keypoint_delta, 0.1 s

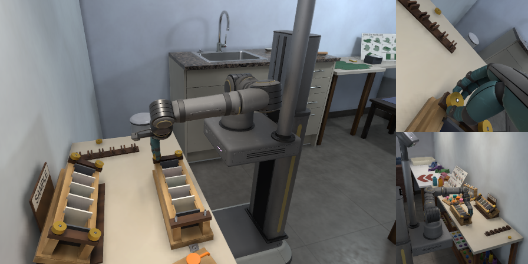R -131 451 738, 0 100 0, -26 0 97, 19, tips 13 23 104, 21 54 105, 6 54 105. Base. Camera 540, 0 44 90, 100 -1 0

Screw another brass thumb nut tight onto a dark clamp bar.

R500499500501501496498501504t500499500i500502500m500502500 B500500500
